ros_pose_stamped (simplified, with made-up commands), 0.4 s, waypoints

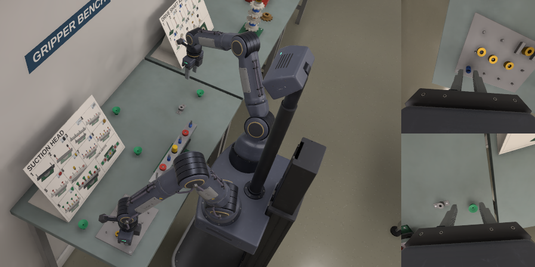R 482 -420 133, 0 -1 -100, -16 -99 1, 52. L 316 429 53, 0 0 -100, 29 -96 0, 23. Base. Camera -67 1016 1571, 19 -60 -77, -90 -43 12
right_pose: {position: {x: 0.4817, y: -0.4204, z: 0.1325}, orientation: {x: 0.997, y: -0.080, z: -0.001, w: 0.004}}
right_gripper: {position: 0.0523}
left_pose: {position: {x: 0.3158, y: 0.4285, z: 0.0532}, orientation: {x: -0.990, y: -0.144, z: 0.001, w: 0.001}}
left_gripper: {position: 0.0227}
base: {forward: 0.0000, left: 0.0000, turn_left: 0.000}

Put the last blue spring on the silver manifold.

right_pose: {position: {x: 0.4818, y: -0.4204, z: 0.1324}, orientation: {x: 0.997, y: -0.080, z: -0.002, w: 0.003}}
left_pose: {position: {x: 0.3152, y: 0.4272, z: 0.0318}, orientation: {x: -0.990, y: -0.144, z: 0.001, w: 0.001}}
base: {forward: 0.0001, left: 0.0000, turn_left: 0.000}
